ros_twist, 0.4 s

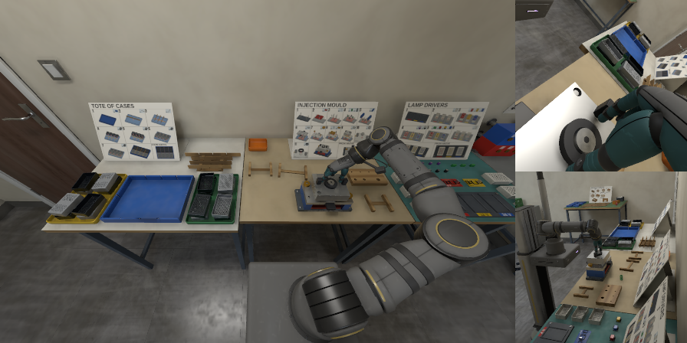R 449 -135 150, 0 0 -100, 0 100 0, 39, tips 15 4 107, 13 76 107, 5 36 63. Base. Head 0 48. Camera 20 158 675, 67 0 -74, 0 -100 0

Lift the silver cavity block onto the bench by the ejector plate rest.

twist: {linear: {x: -0.002, y: -0.001, z: 0.019}, angular: {x: 0.00, y: 0.00, z: 0.00}}
gripper: {position: 0.081}
thumb: {thumb_x: -0.001, thumb_y: 0.001, thumb_z: 0.002}
index: {index_x: 0.000, index_y: 0.000, index_z: 0.000}
middle: {middle_x: 0.000, middle_y: 0.000, middle_z: 0.000}
cmd_vel: {linear: {x: 0.000, y: 0.000}, angular: {z: 0.000}}
head: {pan: 0.00, tilt: 0.00}
